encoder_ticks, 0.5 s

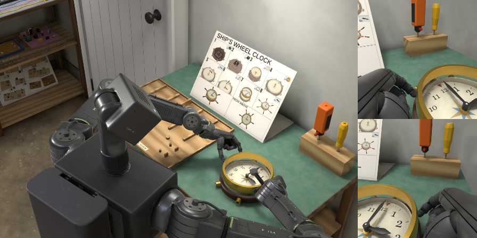R joints 67 66 -92 118 24 -39 117, 528 -185 865, 22 60 -77, 94 -35 0, 42, tips 10 1 104, 12 75 106, 5 37 61, -8 34 54, -18 33 49. L joints 85 28 -110 80 111 -16 29, 586 -20 864, -23 -60 -76, -94 35 1, 42, tips 11 -3 105, 11 -77 105, 5 -37 61, -8 -34 54, -18 -33 49. Torso joints 679. Base. Camera -530 -652 2054, 61 48 -63, 61 -79 -1
2813,2797,1005,3393,2319,1609,3383,42,10,1,104,12,75,106,5,37,61,-8,34,54,-18,33,49,3020,2362,793,2962,3315,1863,2380,42,11,-3,105,11,-77,105,5,-37,61,-8,-34,54,-18,-33,49,679,0,0,2048

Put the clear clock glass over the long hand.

2795,2785,1008,3380,2295,1615,3395,41,12,2,105,13,75,106,5,37,61,-8,34,55,-18,33,49,2994,2359,810,2944,3321,1858,2356,41,13,-3,105,13,-76,105,5,-37,61,-8,-34,54,-17,-33,50,679,0,0,2048
